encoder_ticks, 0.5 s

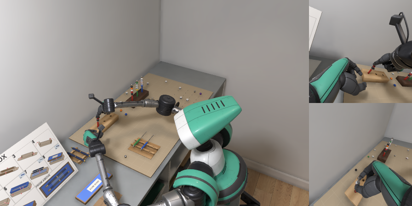R joints 118 11 -81 60 45 -104 128, 739 -111 136, 53 9 -85, 17 -99 0, 6, tips 15 30 124, 16 59 126, 7 44 64, -10 43 57, -22 41 52. L joints 100 45 -72 94 86 -34 67, 667 15 127, 4 -87 -50, -100 0 -8, 11, tips 15 -28 125, 15 -66 125, 6 -43 74, -10 -41 66, -22 -39 60. Torso joints 122. Base. Camera 10 905 1092, 29 -76 -58, -93 -36 1
3394,2178,1128,2730,2555,868,3503,6,15,30,124,16,59,126,7,44,64,-10,43,57,-22,41,52,3190,2560,1233,3119,3022,1661,2816,11,15,-28,125,15,-66,125,6,-43,74,-10,-41,66,-22,-39,60,122,0,0,2048

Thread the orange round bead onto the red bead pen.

3391,2317,1134,2917,2577,803,3546,11,14,28,125,15,66,125,7,43,69,-10,42,63,-21,38,57,3189,2559,1233,3117,3023,1661,2815,12,15,-28,125,15,-66,125,6,-43,74,-10,-41,66,-21,-39,59,123,0,0,2048
